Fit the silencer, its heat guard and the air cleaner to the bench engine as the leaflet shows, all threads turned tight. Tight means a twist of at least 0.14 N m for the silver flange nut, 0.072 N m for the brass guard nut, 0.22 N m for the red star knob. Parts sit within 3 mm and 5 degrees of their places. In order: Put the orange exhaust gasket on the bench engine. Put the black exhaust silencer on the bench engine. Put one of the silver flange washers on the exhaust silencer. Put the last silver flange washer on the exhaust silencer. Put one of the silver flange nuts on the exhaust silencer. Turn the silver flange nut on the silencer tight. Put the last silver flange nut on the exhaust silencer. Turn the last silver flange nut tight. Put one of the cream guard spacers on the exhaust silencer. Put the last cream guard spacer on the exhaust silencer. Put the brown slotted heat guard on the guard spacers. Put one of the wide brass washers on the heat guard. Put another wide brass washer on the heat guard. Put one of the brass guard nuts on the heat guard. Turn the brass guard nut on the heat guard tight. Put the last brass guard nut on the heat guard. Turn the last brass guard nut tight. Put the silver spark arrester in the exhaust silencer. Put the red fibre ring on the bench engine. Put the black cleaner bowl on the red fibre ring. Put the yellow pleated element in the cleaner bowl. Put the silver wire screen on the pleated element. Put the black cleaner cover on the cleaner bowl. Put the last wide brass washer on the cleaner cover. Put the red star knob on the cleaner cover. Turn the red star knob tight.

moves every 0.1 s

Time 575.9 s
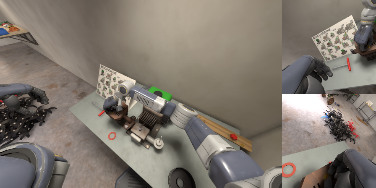C547 R456637333500600500400500499001t517534607i518557608m506543574r490540566l479539559e551598303 L400580303501600500475500403035t515478624i521428626m504428625r487427621l472426610e383593239 E505547

R501499499500509500500t501505497i501494496m500500497r500500497l500500497
R502499499500529500500t500504498i501496498l501500497
R502499499501540500500m500500497e504520489
R502499499500545500500m500500497r500500497l501501498
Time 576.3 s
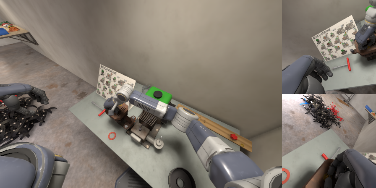C547 R456637333501600500409501542000t517535606i519557608m506543570r490540563l479539556e553602300 L400580303501600500475500403035t515478624i521428626m504428625r487427621l472426610e383593239 E505547

R502499498500548500500t501504498i501495498m500500497l501501498
R502500498500550500500t501505498i501494497m500500497r500500497l500500498
R502500498500547500500t500502499i500497498m500500499r500500499
R501499498501540500500t500499500i500500499m500500502r500500502l500500501
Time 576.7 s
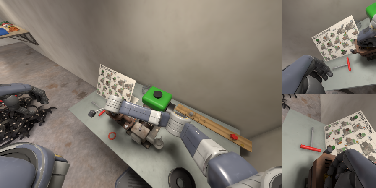C547 R457637333500600500459500591000t517536605i519557608m506543567r490540560l479539554e545606297 L400580303501600500475500403035t515478624i521428626m504428625r487427621l472426610e383593239 E505547

R501499498501527500500t500498500i500502500r500500502l500500502
R501499499500512500500t500497500i500503500
R501500499t500497500i500503500
Ri499503500m500500501r500500501
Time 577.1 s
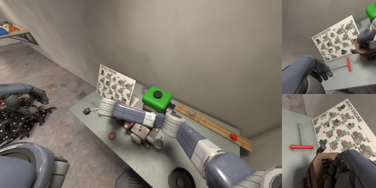C547 R457636333500600500476500597004t517533605i519560608m506543570r490540562l478539556e540605296 L400580303501600500475500403035t515478624i521428626m504428625r487427621l472426610e383593239 E505547

Rt500499501m500500503r500500502l500500502
Rm500500503
R501499499500496500500i500501500r500500502
R501499499500477500500m500500502r500500502l501500502
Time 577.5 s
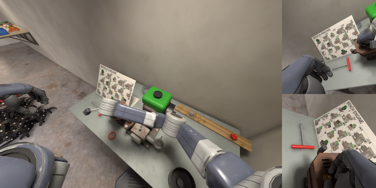C547 R457637332500600500468500595006t517532606i518562608m506543573r490540564l478539558e540605296 L400580303501600500475500403035t515478624i521428626m504428625r487427621l472426610e384593239 E505547

R501500499500456499500e531500506
R501499500500450500500
R501498500500451501500t500501500i500499500
R500499499500452501500t500505500i500495500
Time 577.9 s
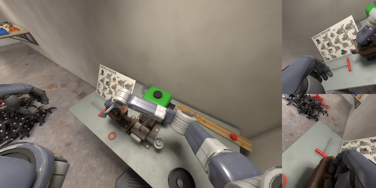C547 R456637332501600500413501549005t517532606i518562608m506543574r490540566l479539559e551605298 L400580303501600500475500403035t515478624i521428626m504428625r487427621l472426610e383593239 E505547

R499499499500453501500
R499498500500458501500i500495500e495482510
R499498499500469501500t500498500i500499499
R500498499500487501500t501501498i501497498m500500499r500500499l500500499
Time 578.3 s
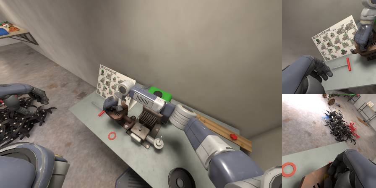C547 R456637333500600500400500498001t518534607i518558608m506543574r490540566l479539559e550599302 L400580303501600500475500403035t515478624i521428626m504428625r487427621l472426610e383593239 E505547

R501499499500512501500t500504496i501495496m500500497r500500497l500500497
R502499499500531500500t500507496i501493496
R503500498500541500500t501506497i501495497m500500497r500500497
R502500499500545500500t501507497i501493497m500500497r500500497l501501498
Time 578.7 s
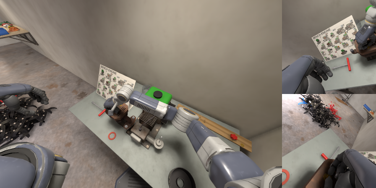C547 R456637333500600500410500544000t517536605i519557607m506543570r490540562l479539556e553602300 L400580303501600500475500403035t515478624i521428626m504428625r487427621l472426610e383593239 E505547

R502500498500547500500t501506498m500500497l501501498
R502500498500548500500m500500497r500500497l501501498
R502500498500545500500t501503498i501496498m500500499r500500499
R502500498500539499500t500500499i500500499m500500502r500500501l500499501
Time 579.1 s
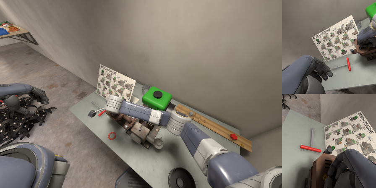C547 R457637333500600500459500591000t518536606i519557607m506543567r490540560l479540554e546605298 L400580303501600500475500403035t515478624i521428626m504428625r487427621l472426610e383593239 E505547

R501500498500515499500t500498500i500502500m500500502
R501500499500478499500t500496501i500503500
R501500500500455499500l500500501e529499506
R501500500500450500500t500499500i499503500m500500501r500500501
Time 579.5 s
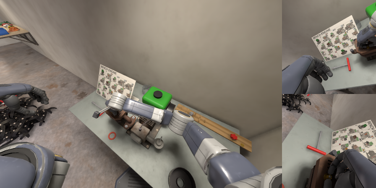C547 R457637333501600500430501571004t518532606i519560607m506543569r490540561l479539556e548604298 L400580303501600500475500403035t515478624i521428626m504428625r487427621l472426610e383593239 E505547

R500499499500451501500t500505500i500497500m500500505r500500505l500500504
R500498499500452501500t500505500
R499498499500454501500e498484509
R499498499500463501500t500499500i500499500
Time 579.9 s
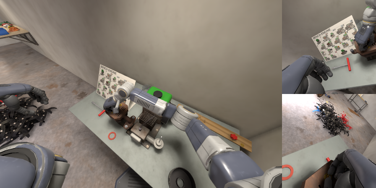C547 R456637333501600500400501510000t518535607i518558608m507543574r490540566l479539560e552600301 L400580303501600500475500403035t515478624i521428626m504428625r487427621l472426610e383593239 E505547

R500499500500476501500t500502498i500497498m500501499r500501499l500500499
R501499500500499501500t500505496i501495497m500500497r500500497l500500497e501497502
R502499499500523500500t500507496i501494496l501500497e510504499
R502499499500537500500t500508497i501494497m500500497r500500497
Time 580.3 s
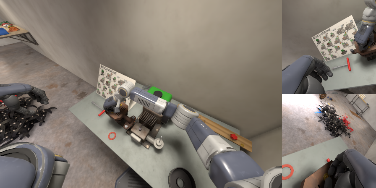C547 R456637333501600500402501520000t517536605i519557607m507543571r490540564l479539557e553599302 L400580303501600500475500403035t515478624i521428626m504428625r487427621l472426610e383593239 E505547

R502499499500542500500t501507497m500500497r500500497l501501498e502512493
R502499498500544500500i501493497m500500497l500500498
R502500498500547500500m500500497r500500497l500500498
R502500498500548500500t501505497i501494497l500500498
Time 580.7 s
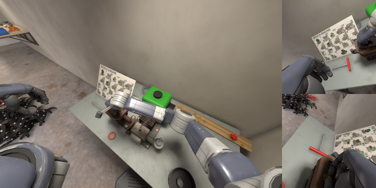C547 R457637333500600500437500578000t517536606i518557608m507543568r491540560l479540555e551603299 L400580303501600500475500403035t515478624i521428626m504428625r487427621l472426610e383593239 E505547

R502500498500543500500t500502499i500498499m500500501r500501500l500501500
R501500498500533500500t500499500i500501500r500500502l500500501e475496498
R501500499500500500500t500498500i500502500
R501500500500465499500t500496501i500503500
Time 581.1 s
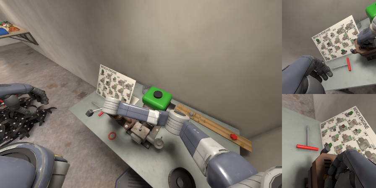C547 R457637333500600500454500589001t517535606i518559608m507543569r491540562l479540555e544603298 L400580303501600500475500403035t515478624i521428626m504428625r487427621l472426610e384593240 E505547

R501500500500451499500
R500499499500450501500t500498500e522493506
R500498499500452501500t500501500i500499500m499500505r499500504l500499504
R499498500500455501500t500504499i500496499m500500504r499501503l500499503
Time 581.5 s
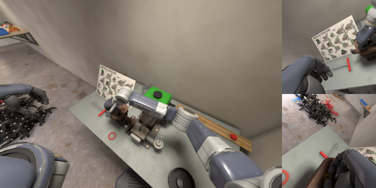C547 R456637332501600500406501535004t517533606i518560608m506543571r490540564l479539557e553602301 L400580303501600500475500403035t515478624i521428626m504428625r487427621l472426610e383593239 E505547

R499498500500458501500t500505500i500496500m500500504r500501504l500500504e495486508
R500498499500468501500
R500499499500483501500t500500499i500499500r500500501l501500501
R501499499500506501500t501503498i501497498m500500498r500500498l501500498
